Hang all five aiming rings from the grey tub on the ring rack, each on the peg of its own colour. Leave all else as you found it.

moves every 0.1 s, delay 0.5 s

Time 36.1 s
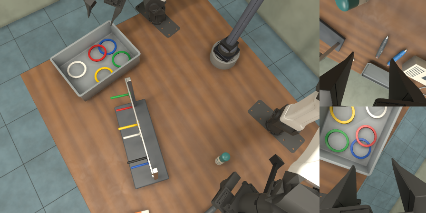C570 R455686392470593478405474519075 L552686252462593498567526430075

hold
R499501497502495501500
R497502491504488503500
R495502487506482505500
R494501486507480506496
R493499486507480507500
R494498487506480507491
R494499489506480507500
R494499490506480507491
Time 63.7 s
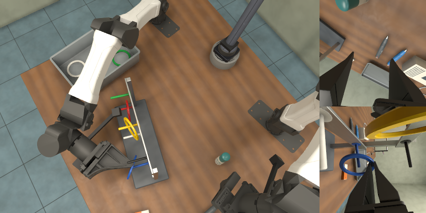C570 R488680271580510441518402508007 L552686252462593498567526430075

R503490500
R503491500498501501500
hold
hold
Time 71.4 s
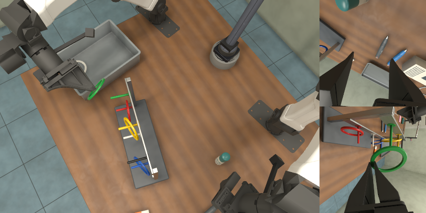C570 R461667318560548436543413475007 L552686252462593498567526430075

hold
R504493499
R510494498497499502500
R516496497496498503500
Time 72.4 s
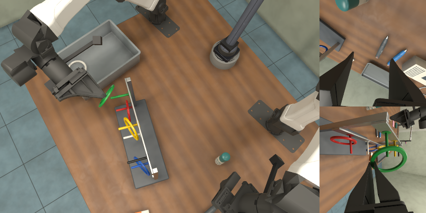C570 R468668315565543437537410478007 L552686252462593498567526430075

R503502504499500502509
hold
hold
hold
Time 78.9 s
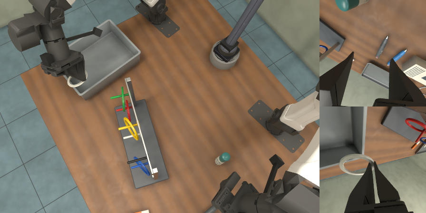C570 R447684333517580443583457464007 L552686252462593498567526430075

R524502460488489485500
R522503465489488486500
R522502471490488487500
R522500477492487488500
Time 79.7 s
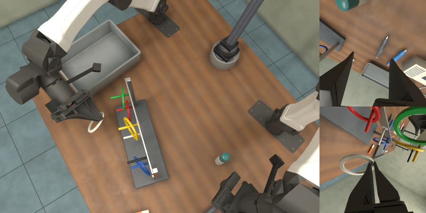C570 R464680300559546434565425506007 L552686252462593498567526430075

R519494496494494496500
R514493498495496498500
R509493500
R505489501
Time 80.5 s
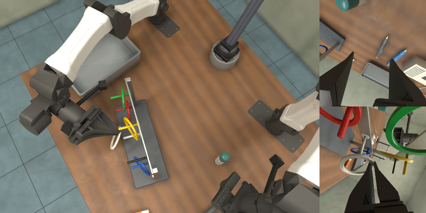C570 R477679292580524444546417531007 L552686252462593498567526430075

R503487500
R504487500
R510490499497499501500
R516494499499499501500
R518499500
R516503501499500501500
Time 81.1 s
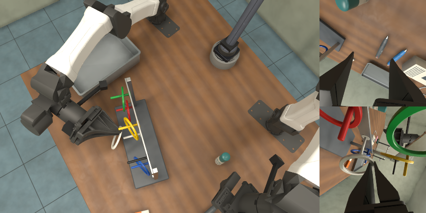C570 R478679293580524445546417531007 L552686252462593498567526430075

R513506504
R511506505
R508505505
R507503504499500502510
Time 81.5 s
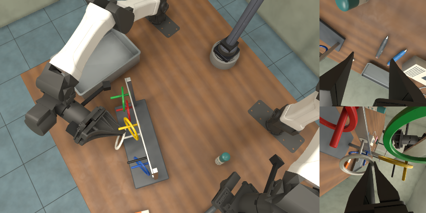C570 R481679292580524445546417531007 L552686252462593498567526430075

R505499503499500502509
hold
hold
hold
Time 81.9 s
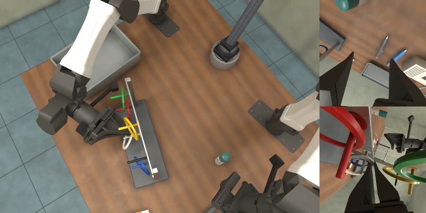C570 R485684294580523445546416531007 L552686252462593498567526430075

hold
R487498501501502502500
R473500503503504503500
R464502500505507506500
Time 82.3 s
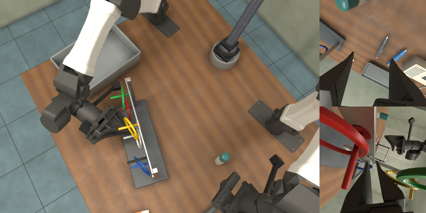C570 R487685295580524445546417531016 L552686252462593498567526430075

R460508499509510510509
R465512498511511513500
R472513498512510515515
R478511498512509515500
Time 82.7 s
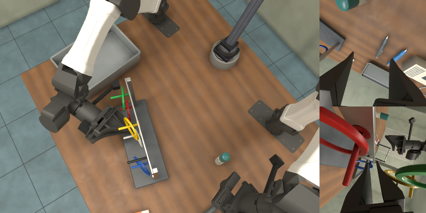C570 R484684295579525445547417529016 L552686252462593498567526430075

R481509498512508515514
R480509499510507514500
R480509499508506512506
R484509499506505509500
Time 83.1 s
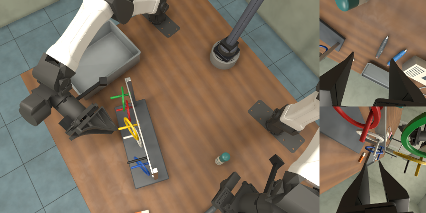C570 R471685295567541439562423516035 L552686252462593498567526430075

R488509500505503506500
R493508501504502503500
hold
hold
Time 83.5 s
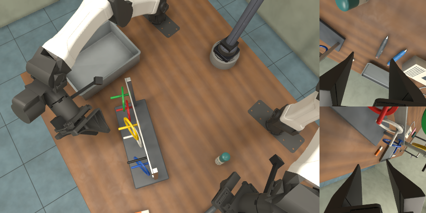C570 R463687294550561439577436500060 L552686252462593498567526430075

hold
hold
hold
hold
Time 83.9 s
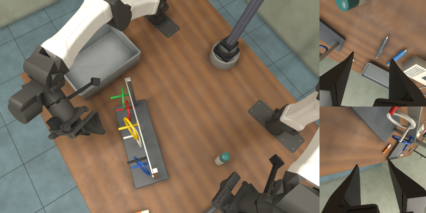C570 R459688294543567440582443495060 L552686252462593498567526430075

hold
hold
hold
hold
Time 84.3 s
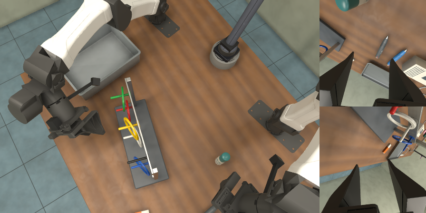C570 R459688294543567440582443494060 L552686252462593498567526430075

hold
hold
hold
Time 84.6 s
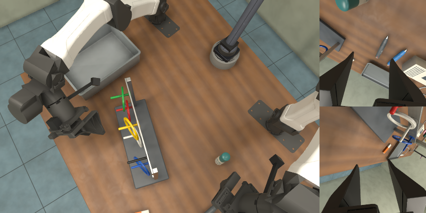C570 R459688294543567440582443494060 L552686252462593498567526430075

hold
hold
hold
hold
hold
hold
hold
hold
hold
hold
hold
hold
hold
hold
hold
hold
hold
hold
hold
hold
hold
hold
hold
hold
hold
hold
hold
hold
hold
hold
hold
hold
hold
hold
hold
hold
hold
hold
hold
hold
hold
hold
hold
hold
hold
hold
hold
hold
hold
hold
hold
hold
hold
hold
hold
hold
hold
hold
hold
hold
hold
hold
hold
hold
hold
R499505501
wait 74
done
